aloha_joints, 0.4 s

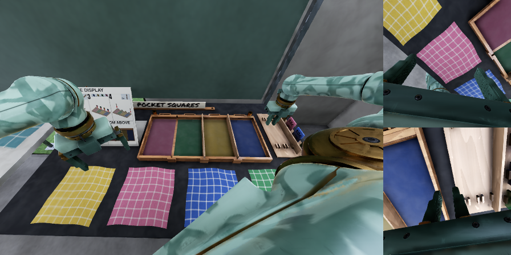R joints 69 101 -91 88 117 -74 42, 271 -649 904, -1 0 -100, -59 -81 0, 21. L joints 99 22 -92 102 127 -108 114, 440 52 1032, 0 0 -100, 0 -100 0, 110. Torso joints 350. Base. Head -35 48. Camera 126 -46 1384, 55 -38 -74, -58 -82 0
[1.735, 0.381, -1.601, 1.775, 2.220, -1.882, 1.995, 1.00, 1.203, 1.764, -1.590, 1.530, 2.048, -1.286, 0.728, 0.19, 0.350, 0.000, 0.000, 0.000, -0.613, 0.839]

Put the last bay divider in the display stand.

[1.735, 0.380, -1.601, 1.774, 2.220, -1.883, 1.995, 1.00, 1.217, 1.766, -1.666, 1.277, 2.188, -1.273, 0.427, 0.19, 0.350, 0.000, 0.000, 0.000, -0.613, 0.839]
